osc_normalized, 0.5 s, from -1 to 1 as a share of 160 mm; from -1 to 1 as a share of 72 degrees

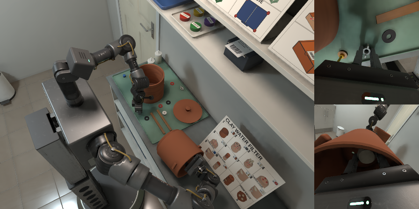R 436 -287 153, -9 99 -8, 76 12 64, 51. L 404 151 21, 0 0 -100, -53 -85 0, 21. Base. Camera 33 -644 1317, 32 49 -81, 85 -53 1

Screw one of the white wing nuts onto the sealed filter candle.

[0.000, 0.000, 0.000, 0.000, 0.000, 0.000, 0.26, -0.024, -0.298, 0.600, -0.077, 0.024, 0.371, 1.00, 0.000, 0.000, 0.000]
